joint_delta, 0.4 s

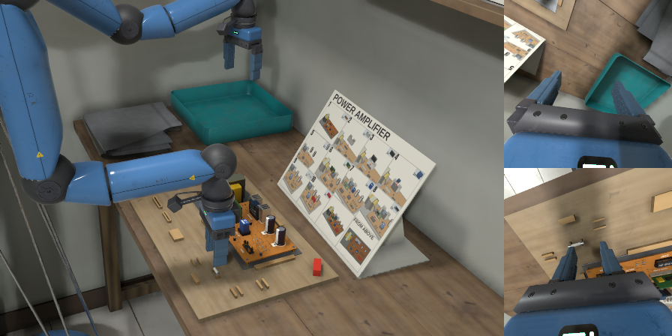R joints 9 -3 99 0 -96 -4, 414 -268 54, 0 1 -100, 9 100 1, 44. L joints -3 47 63 0 -110 20, 680 187 276, 0 0 -100, -29 96 0, 94. Torso joints 784. Base. Camera -13 -1243 870, 40 77 -49, 90 -44 4

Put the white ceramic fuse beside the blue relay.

R533489508495505410500 B500500500
